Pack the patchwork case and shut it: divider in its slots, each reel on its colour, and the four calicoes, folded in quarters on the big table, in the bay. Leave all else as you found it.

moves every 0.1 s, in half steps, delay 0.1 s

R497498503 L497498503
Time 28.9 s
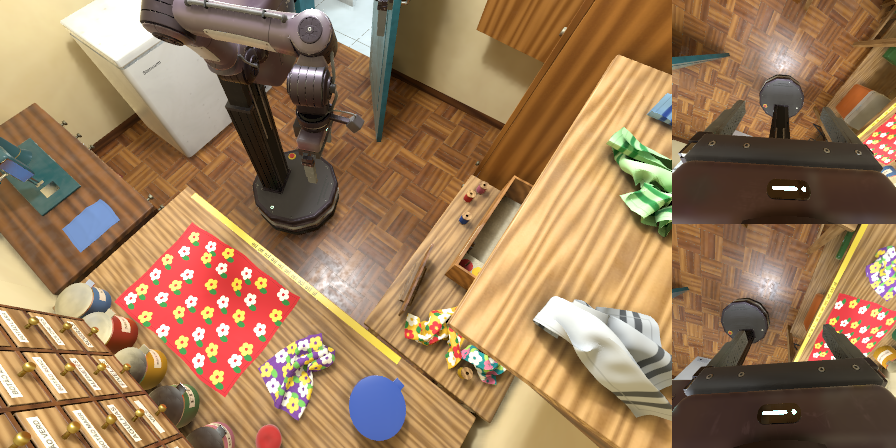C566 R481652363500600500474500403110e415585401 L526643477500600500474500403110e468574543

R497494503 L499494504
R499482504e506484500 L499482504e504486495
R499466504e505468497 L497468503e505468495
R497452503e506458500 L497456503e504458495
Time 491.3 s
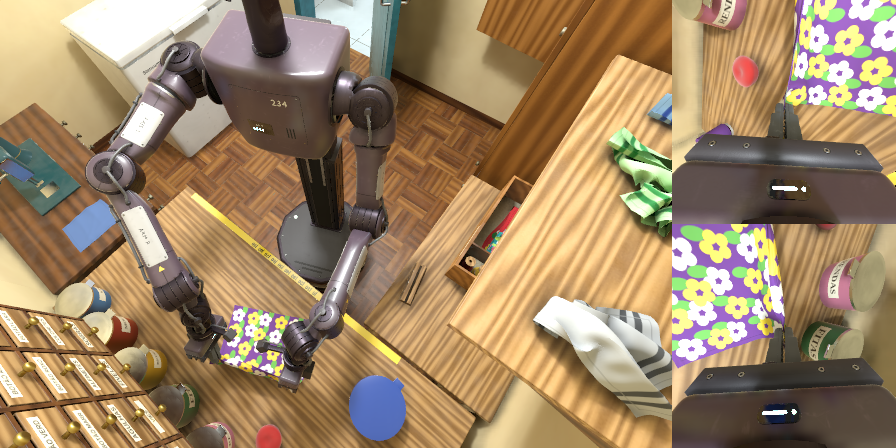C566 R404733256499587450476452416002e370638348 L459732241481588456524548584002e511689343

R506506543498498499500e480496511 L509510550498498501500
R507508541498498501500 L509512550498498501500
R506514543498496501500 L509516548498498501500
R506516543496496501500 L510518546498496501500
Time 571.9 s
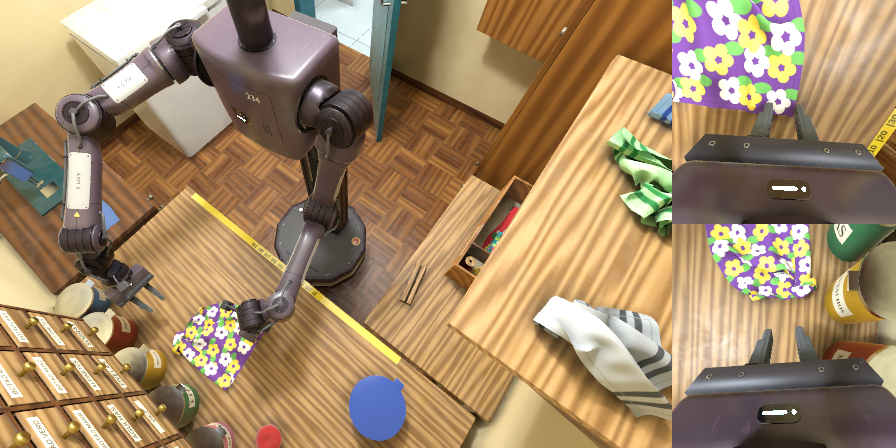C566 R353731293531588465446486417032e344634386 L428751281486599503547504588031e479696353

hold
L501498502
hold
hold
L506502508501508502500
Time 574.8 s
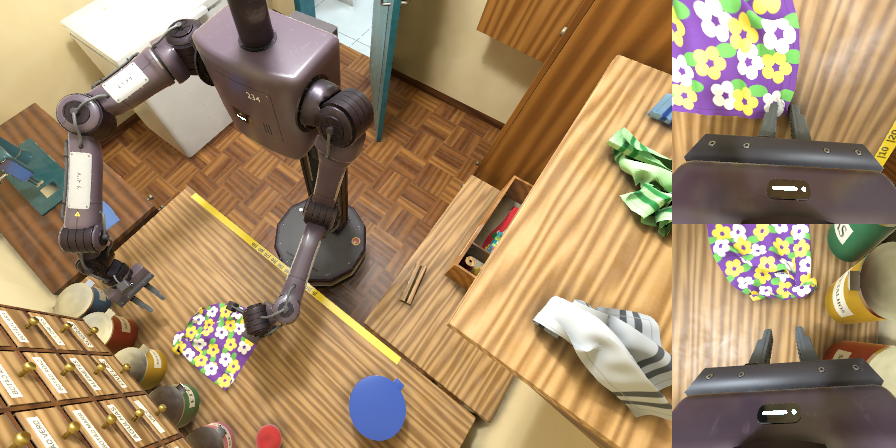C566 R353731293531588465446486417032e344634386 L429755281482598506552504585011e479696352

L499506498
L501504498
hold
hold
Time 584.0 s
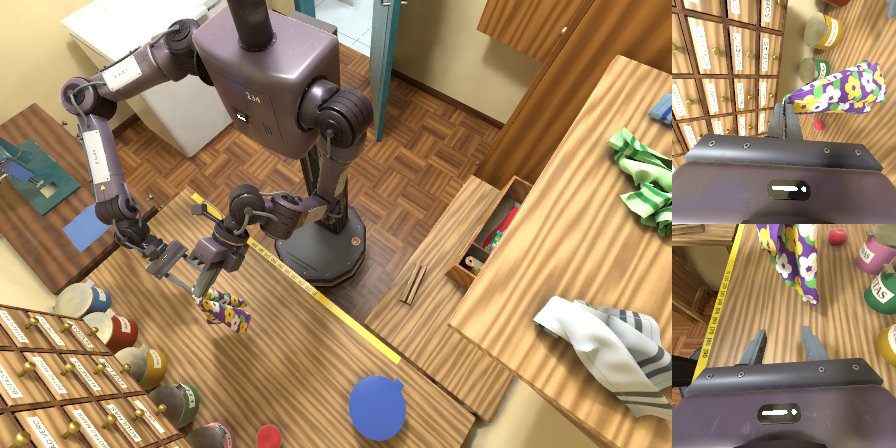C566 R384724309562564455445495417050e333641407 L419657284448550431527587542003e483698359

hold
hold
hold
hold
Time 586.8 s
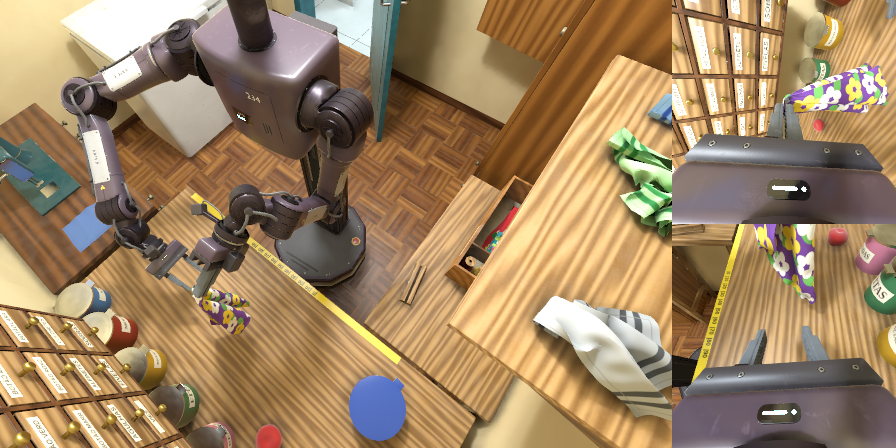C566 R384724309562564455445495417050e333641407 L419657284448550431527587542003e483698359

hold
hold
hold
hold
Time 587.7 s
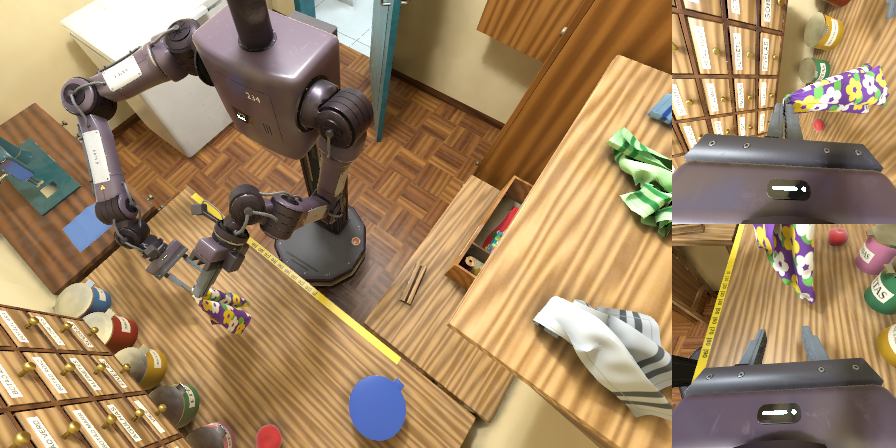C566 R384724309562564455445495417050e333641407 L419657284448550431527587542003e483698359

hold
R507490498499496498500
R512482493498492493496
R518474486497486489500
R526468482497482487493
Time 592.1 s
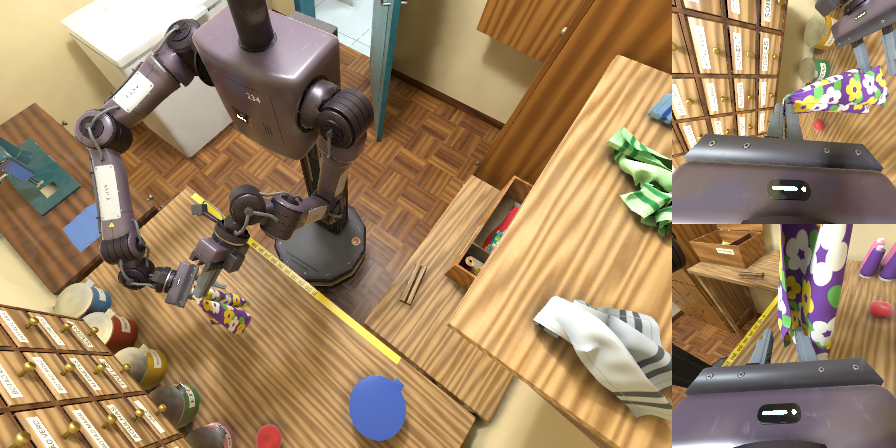C566 R410711296588544483481499402031e349643382 L419657284447550431527587542003e483698359

hold
hold
hold
hold
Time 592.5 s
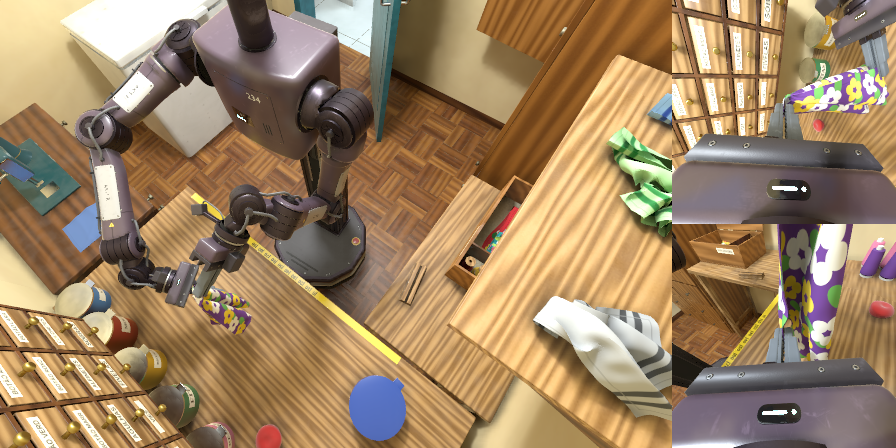C566 R410711296588544483481499402002e349643382 L419657284447550431527587542003e483698359

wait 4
R496492505499502504500
R492486508498506508500 L504498501
R484478512494508513500 L504498501
R479472517491510518500e464462531 L504500501
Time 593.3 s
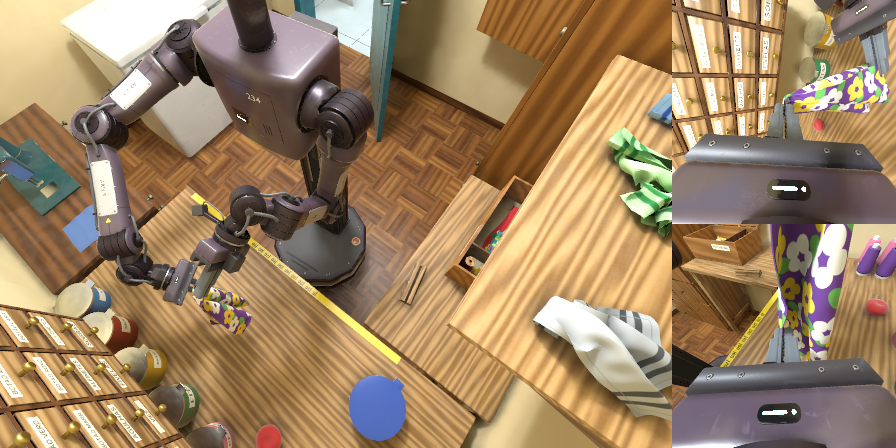C566 R409710297586547480478497402002e347641384 L419657284447550431527587542003e482698359

R474466518490512520500 L506500502
R474464520490514522500 L506498500
R472462519489514524500 L506498500
R472462519489514524500 L506500500
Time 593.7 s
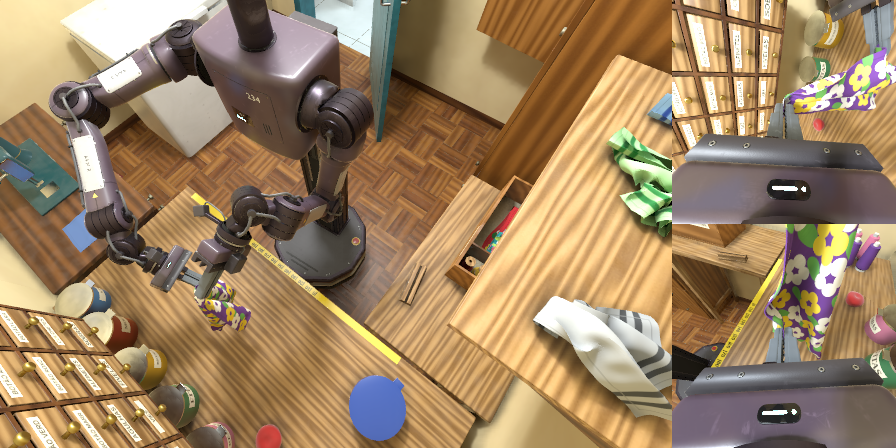C566 R404703300576557469471487405002e339633393 L420657284447550431527587542003e482698360

R472464517489514524500 L507502498
R474468518489514524500 L507504498
R475470516489514524500 L506506500500502500500
R477472514489514524500 L508508500
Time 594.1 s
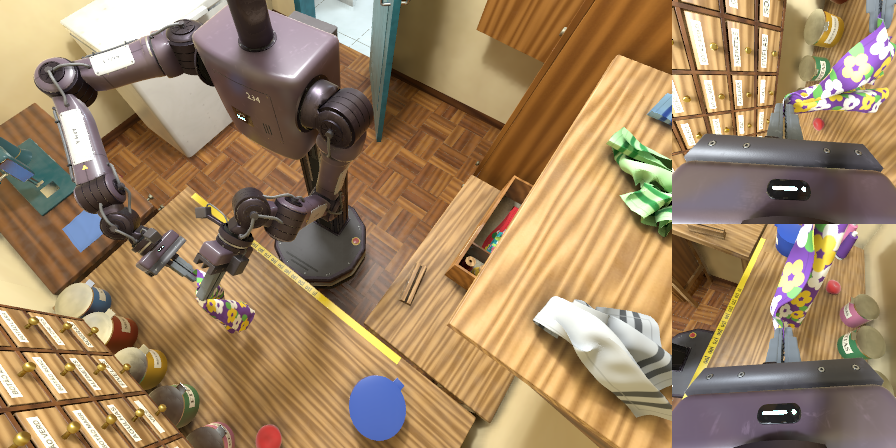C566 R396695304559567455464472411002e333625403 L421658283447550431527587542003e482698361

R477474514491516524500 L508510500502500499500
R475476516491516524500 L509512498
R474476518491516524500e496472522 L508514500504500499500
R474476518492516523500 L508516500505500497500
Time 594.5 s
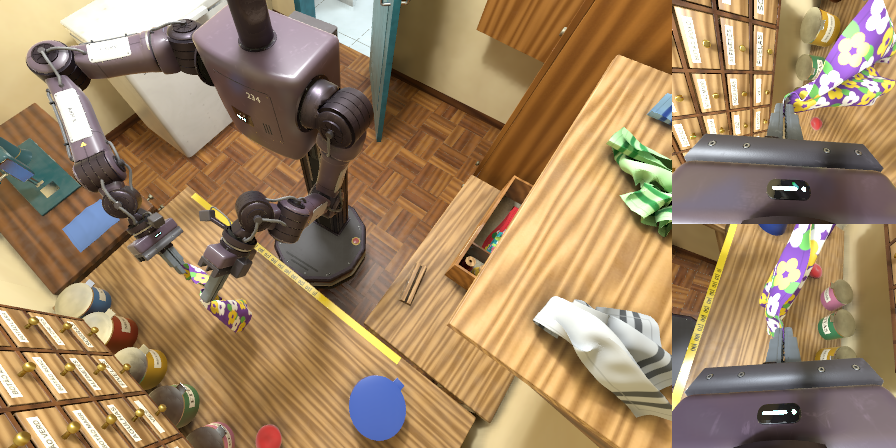C566 R390689307540573444461458418002e331619410 L422661283447551432528586543003e482699364

R474476518492516523500 L508518500505500497500
R477478516493518523500 L510522501503500497500
R479480515493518525500 L510524501503500497500
R482484514491516524500 L511524499505500497500
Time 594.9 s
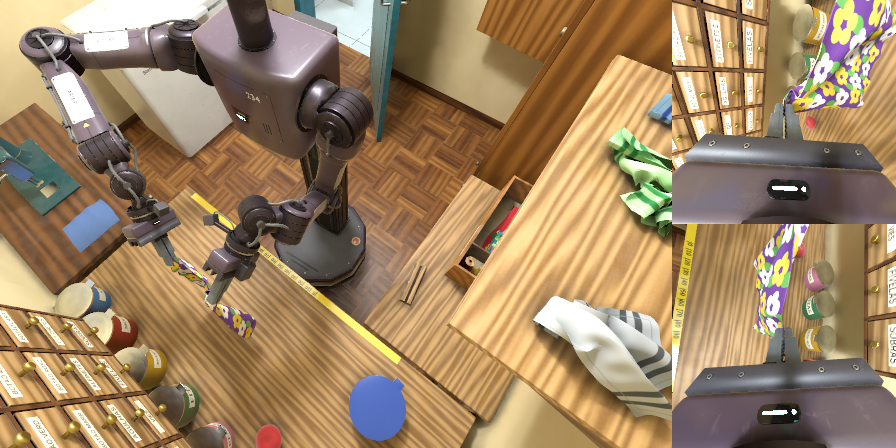C566 R384684311518574436459447426002e330614415 L424666283449555434530584546003e481699367

R484486512493516523500 L510526501505500497500
R484488512493518523500 L510528503505500497500
R487490511493520523500 L510528503507500496500
R492492508493520523500 L508528502507500496500
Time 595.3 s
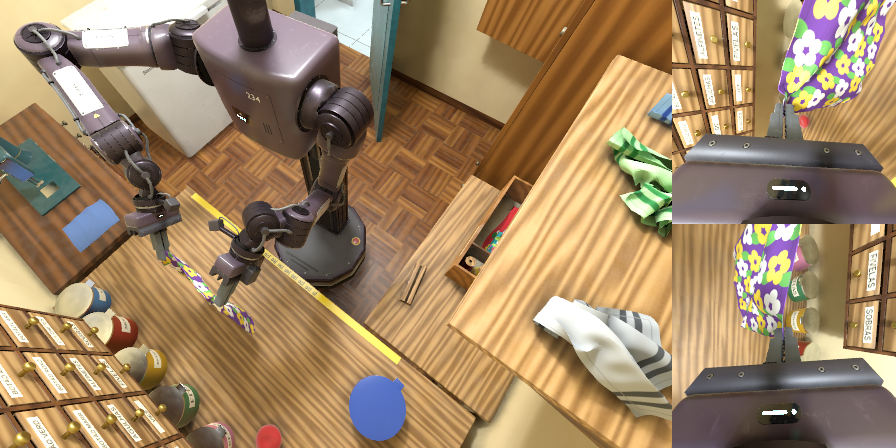C566 R380682313496572431460435435002e331611413 L425672283450559436532581549003e483699369

R492492506495516519500 L507528504505500495500
R494494507495514517500e519482462 L507526504505500495500
R496494507494510513500e518486468 L505518504
R498494506496508507500 L505512504502500499500
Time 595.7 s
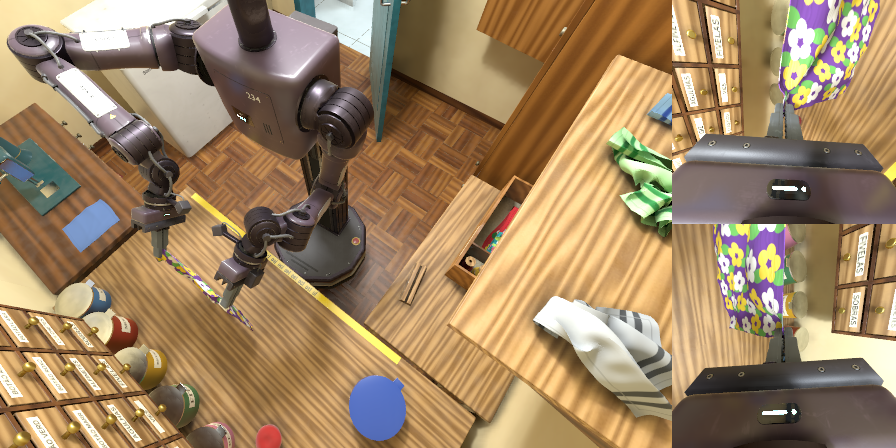C566 R378680314480568429462428442002e335607405 L426678283452563439535578553003e483700372

R501496504499504504500 L503506503
hold
hold
hold
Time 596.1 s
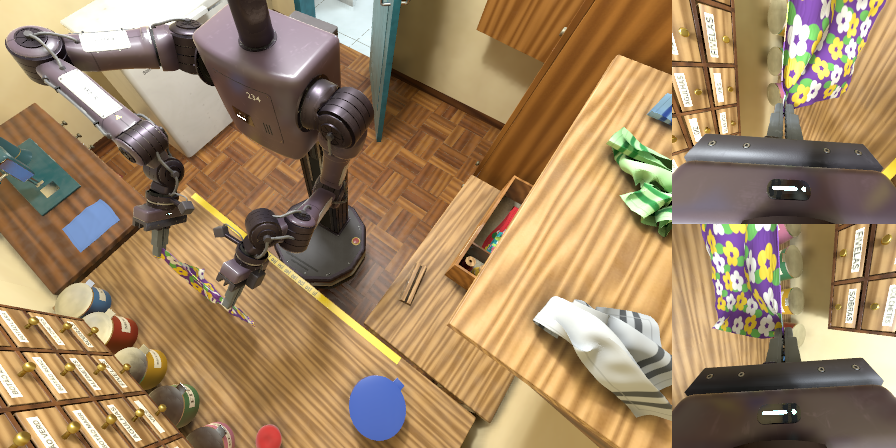C566 R378680315475566429463426444002e337605402 L427680283452564440535577554003e485700372

R502500501
hold
hold
L501496502
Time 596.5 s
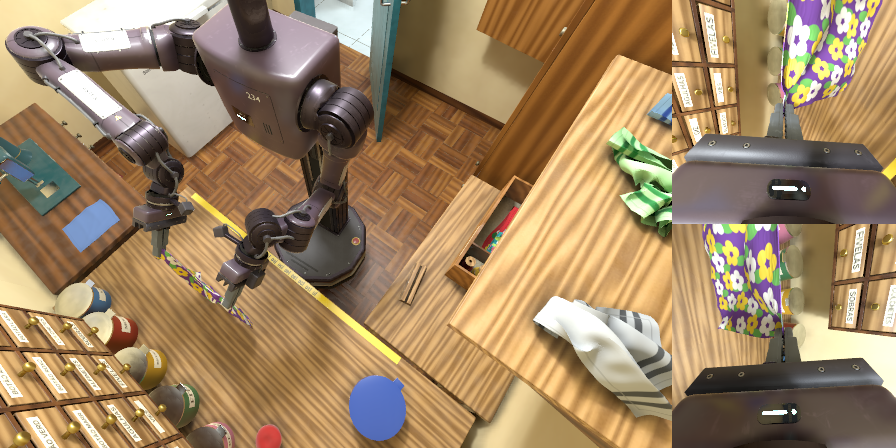C566 R378680314475566429463426444002e337605402 L427680283452564440535577554003e485700372

hold
hold
hold
hold
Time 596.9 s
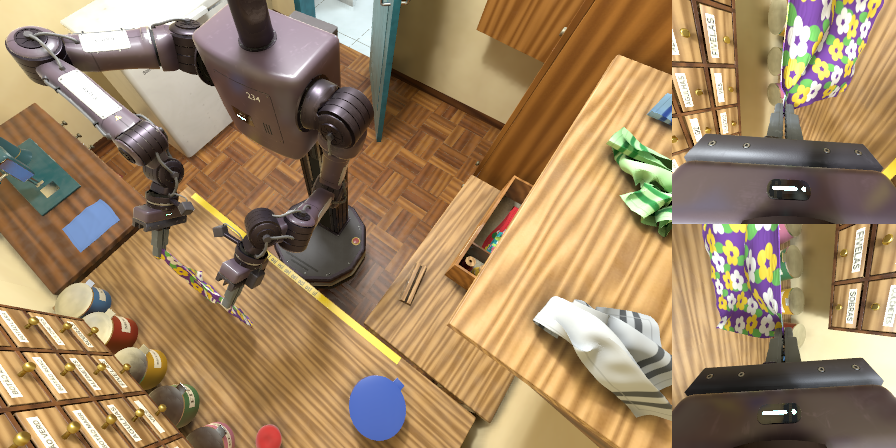C566 R378680314475566429463426444002e337605402 L426679283452564440535577554003e484700372

hold
hold
R501498502
hold
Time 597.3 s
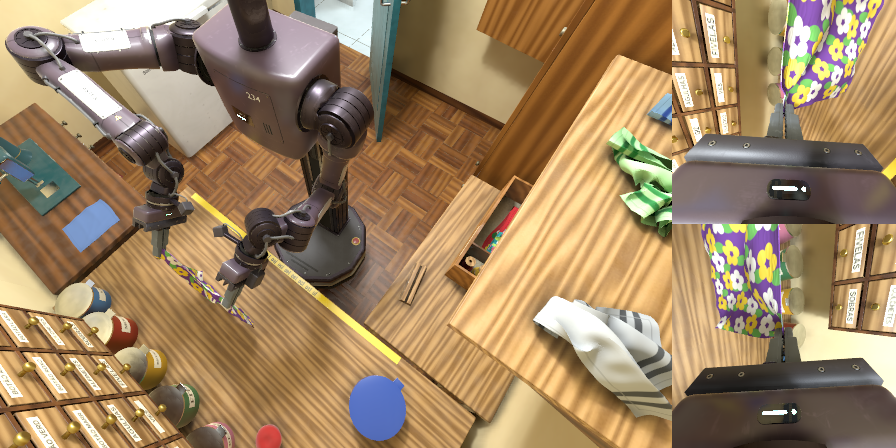C566 R378680314475566429463426444002e337605402 L427679283452564440535577554003e484700372

hold
hold
hold
hold
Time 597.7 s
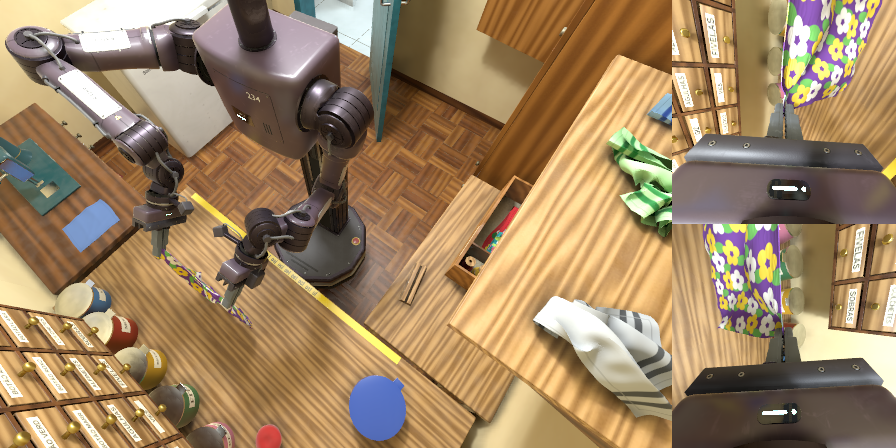C566 R378680314475566429463426444002e337605402 L426679283452564440535577554003e484700372

hold
hold
hold
hold
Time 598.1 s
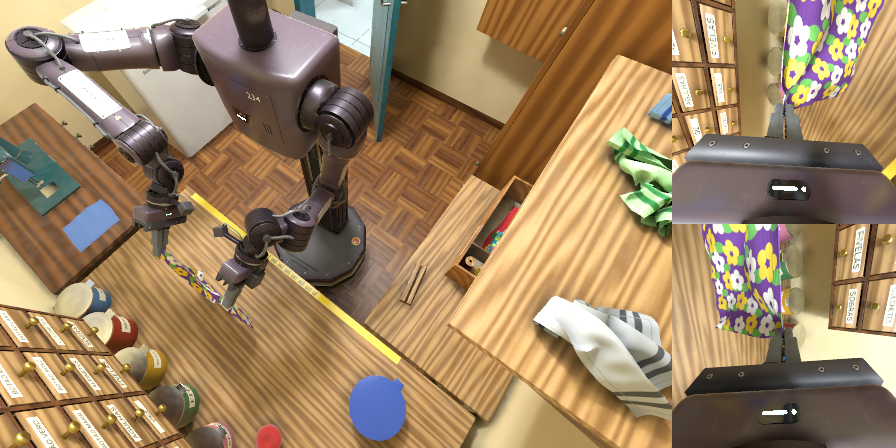C566 R378680314475566429463426444002e337605402 L426679283452564440535577554003e484700372

hold
Le515502498
Le527504501
Le529504502
Le527504501
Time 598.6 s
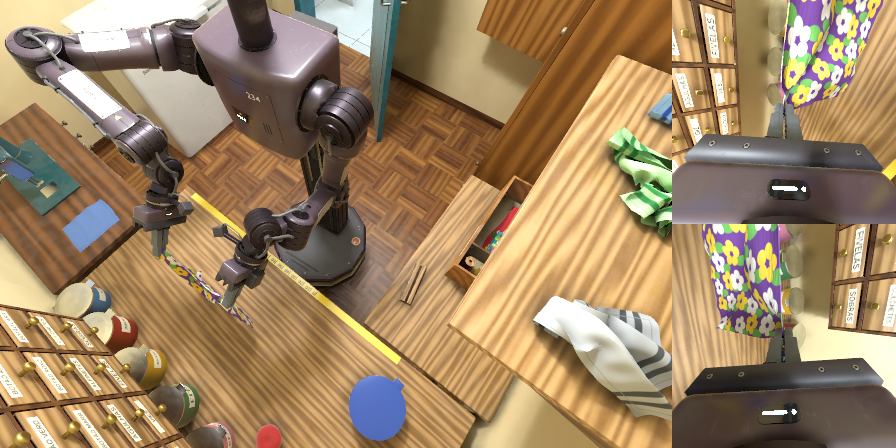C566 R378680314475566429463426444002e337605402 L426679283452564440535577554003e487700373

Le525502499
hold
Le523502494
hold
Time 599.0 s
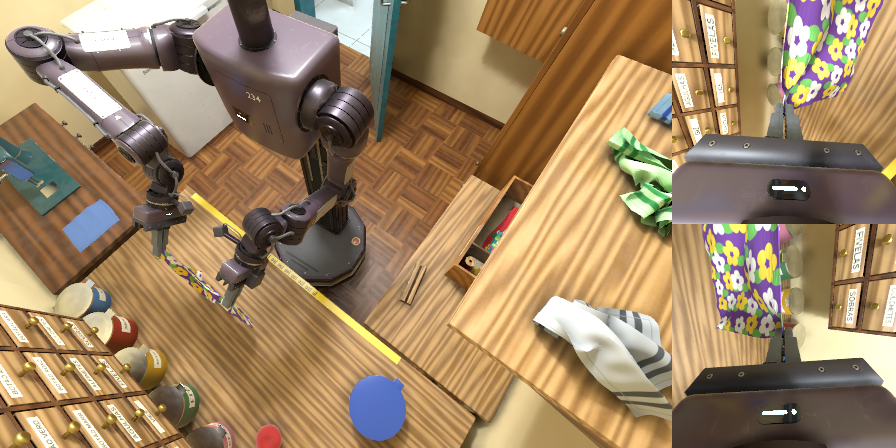C566 R378680314475566429463426444002e337605402 L427679283452564440535577554003e491700374

Le519502491
R507502504 L508504502
R510510507 L513510504
R516518509502502501500 L519516505502498499500
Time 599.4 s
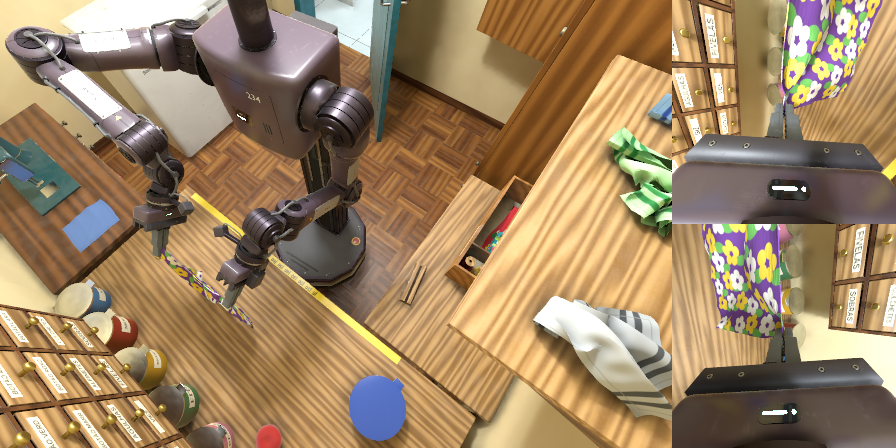C566 R378680314475566429463426444002e337606401 L427680283452564440535577554003e495701374

R522524510504502499500 L525526507
R525532507507502498500 L526532503505500497500
R520536504507502498500 L523536500507500496500
R511536497507500496500e507512483 L514538494508500494500
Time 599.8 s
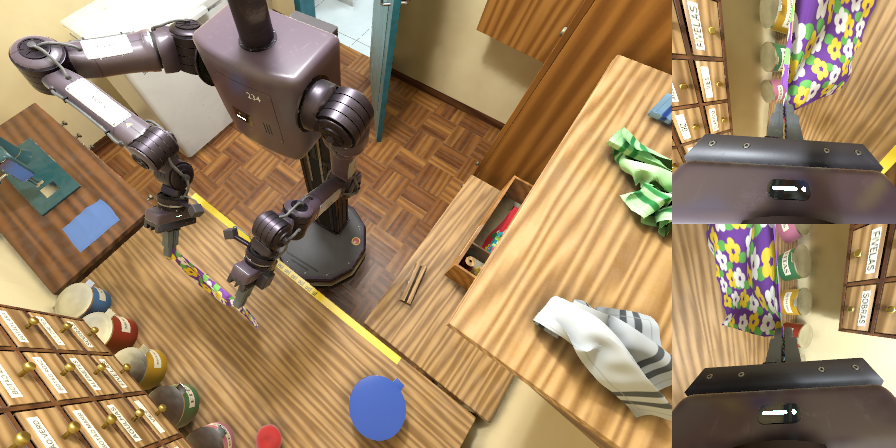C566 R382686316475568432462428442002e339608396 L432685284454566441536575556003e494700382

R503536490510500493500 L506536487510500493500
R495532482510500493500 L495532480510500494500
R487532473507500496500 L489532474508500494500
R482530468505500495500 L484530468505500495500
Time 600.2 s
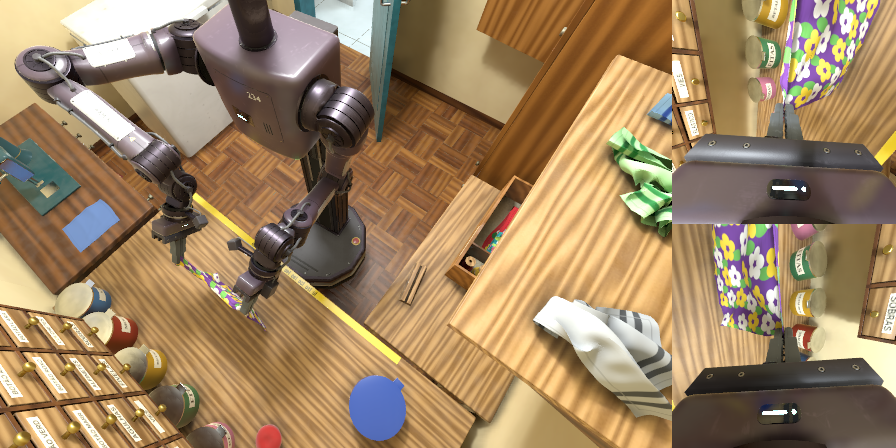C566 R383693314477574436459433438002e340611393 L433693282456572446539569560003e488699382

R480528467505500495500 L483528466505500495500
R480526469505500495500 L482528468505498495500
R482528470505500495500 L482526470505498495500
R482528470505500495500e508508488 L482526470505500497500
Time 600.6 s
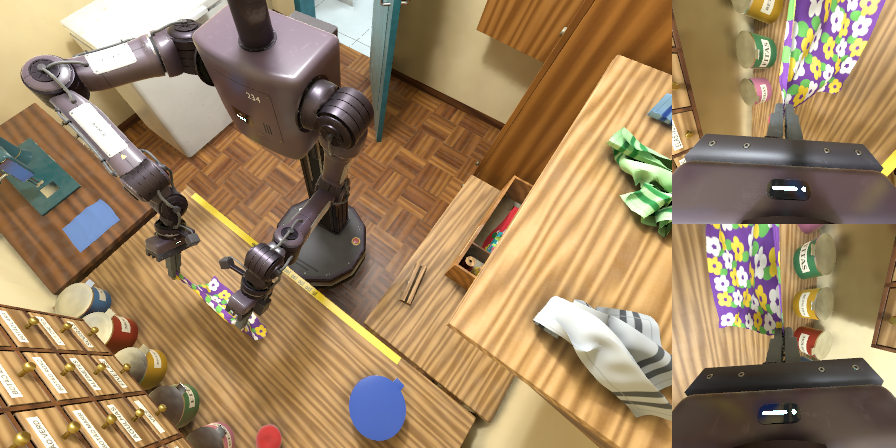C566 R378701306480578441457439434002e340615392 L428701273460577450542564564003e487700373

R481526472505498497500e508508488 L482528470505500497500
R481526472505498497500 L482528470505500497500
R483530472505500495500 L481528472505500495500
R481528472505500495500 L483528472505500495500
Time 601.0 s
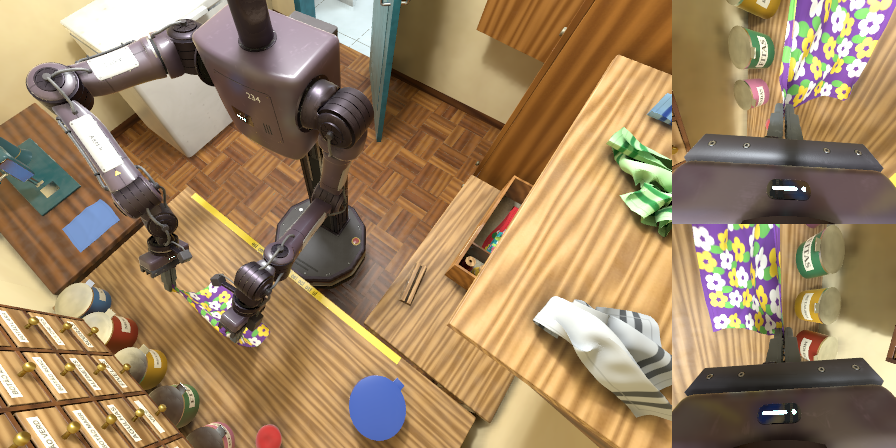C566 R374708299483581444456443431002e341618389 L424707266462580453543560567003e484699366

R481528472504500495500 L483528472505500497500
R481528472504500495500 L483530472505500497500
R480530474505500497500 L481530472505500497500
R480528474505500497500 L481528472505500497500
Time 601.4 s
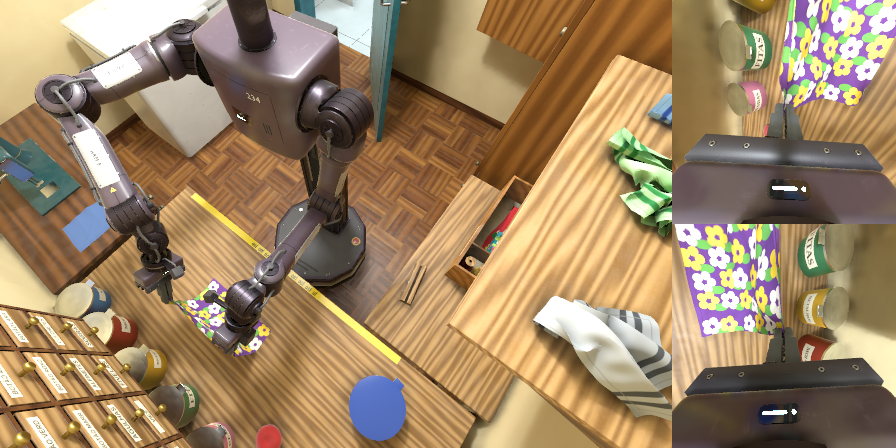C566 R370715292486584447453447429002e343622386 L419714259464583457545556570003e482698358

R483530472504500495500 L483528470505500497500
R483530472503498497500 L483528472503500497500
R482530474503498497500 L482530474503500497500
R480528474501500496500e526518474 L483530472
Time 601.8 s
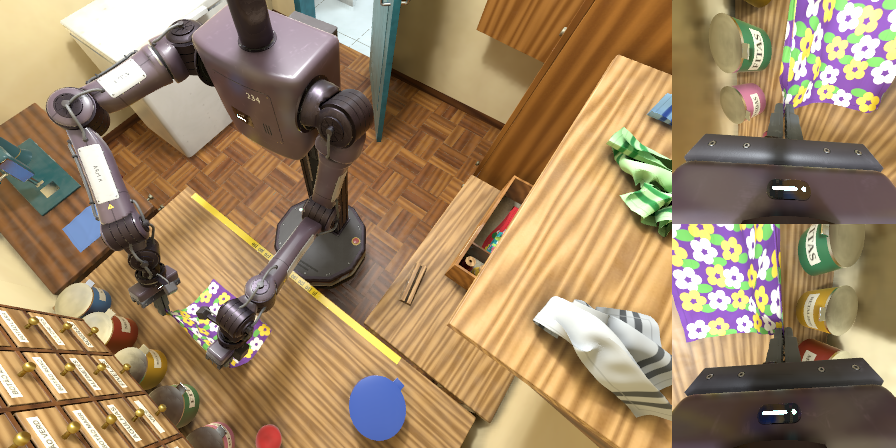C566 R365722285488586450453451427002e347627382 L415721252466585460547552572003e479695351

R480528474501500496500e529522473 L483530472502500499500
R482528474503500497500 L483530472502500499500
R482530474503498497500 L482528474502500499500
R484526477501498496500 L484526477503500497500
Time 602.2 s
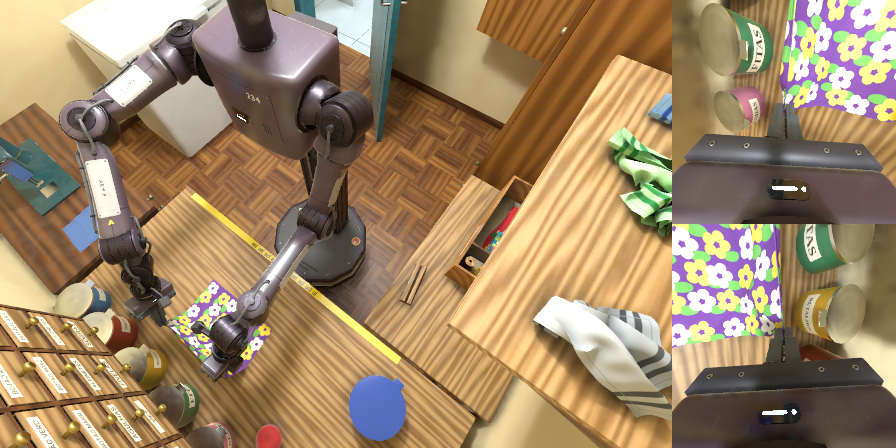C566 R361728279491587451452453426002e352632377 L411728247467586462547550573003e476692344

R486522482501500496500 L487522480
R489516487 L491514487
R494508492 L496508493502498501500
R498502499500500500500 L499504498
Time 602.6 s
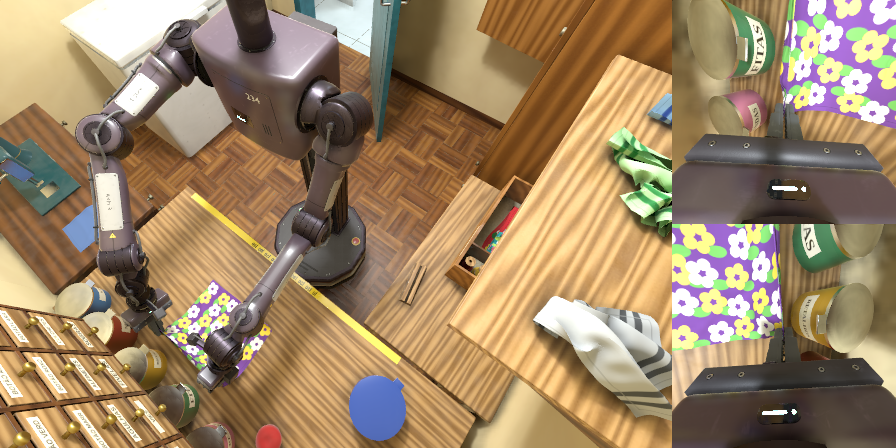C566 R357735273494588452451456425002e358637373 L407734241468588464548548574003e474688338

L500500500500500500500
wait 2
R499498504
hold
R502498507 L503496505
